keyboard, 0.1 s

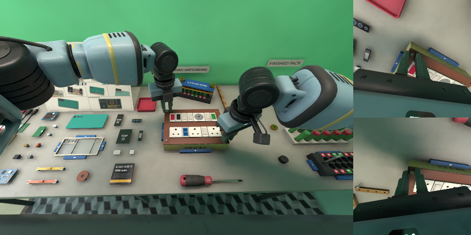R 176 378 225, 0 100 0, -92 0 -39, 15. L -40 377 364, 0 100 0, 96 0 30, 15. Base. Head 0 50. Camera 448, 0 77 64, 100 0 0

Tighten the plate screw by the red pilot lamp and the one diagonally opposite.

R> f1 q10 L> q12
